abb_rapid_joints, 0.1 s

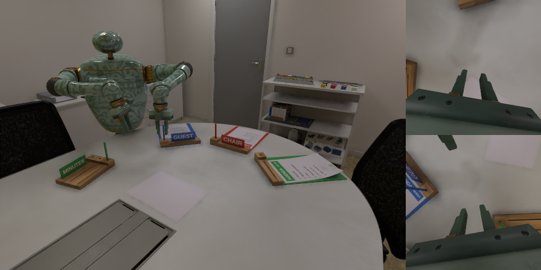R joints 101 2 -91 78 113 -85 33, 522 106 188, 11 29 -95, 92 -38 -1, 30. L joints 116 41 -116 84 130 -90 42, 574 275 174, 1 0 -100, 39 92 0, 30. Torso joints 261. Base. Camera 1684 263 632, -90 18 -40, 20 98 0
T_ROB_R: MoveAbsJ [100.8,2.4,-90.5,78.0,112.6,-85.2,33.3], vmax, fine, tool0;
T_ROB_R: g_MoveTo 29.6;
T_ROB_L: MoveAbsJ [116.4,41.2,-115.9,84.0,129.7,-90.0,42.4], vmax, fine, tool0;
T_ROB_L: g_MoveTo 30.0;
Set_torso [261.3];
Set_base [0.0,0.0,0.0];

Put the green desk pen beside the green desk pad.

T_ROB_R: MoveAbsJ [100.7,2.7,-90.5,78.1,112.6,-85.1,33.1], vmax, fine, tool0;
T_ROB_L: MoveAbsJ [116.3,40.8,-115.9,83.8,129.8,-90.0,42.5], vmax, fine, tool0;
Set_base [8.7,-9.6,-2.1];
